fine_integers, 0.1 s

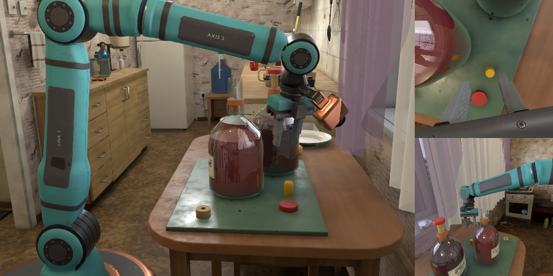R 630 173 163, -14 15 -98, 76 65 -1, 42. Camera 762 -828 442, -31 91 -26, 95 32 -3
62996,17318,16303,-12293,-26777,-1212,4219

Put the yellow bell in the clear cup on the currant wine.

63796,17335,10746,-12741,-26252,-1561,4219
